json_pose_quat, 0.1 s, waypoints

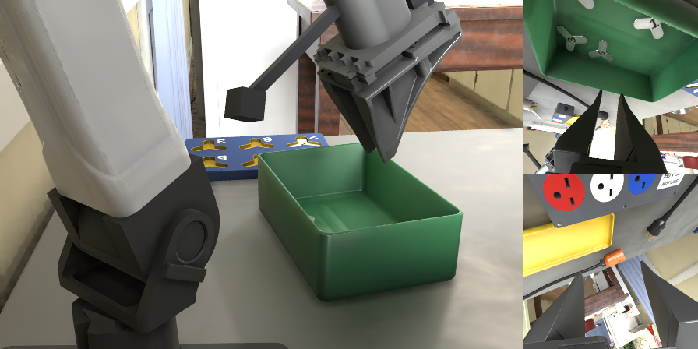R 322 -349 114, 50 43 -75, -30 90 31, 75. L 251 117 89, 20 -45 -87, 91 41 0, 23. Camera -246 215 267, 93 0 -38, 0 -100 -1
{"right": {"position": [0.322, -0.349, 0.114], "rotation": [0.291, -0.100, 0.931, 0.197], "gripper": 0.075}, "left": {"position": [0.251, 0.117, 0.089], "rotation": [0.214, 0.526, 0.811, -0.140], "gripper": 0.023}}

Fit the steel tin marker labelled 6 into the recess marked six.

{"left": {"position": [0.239, 0.116, 0.087], "rotation": [0.213, 0.518, 0.817, -0.138]}}
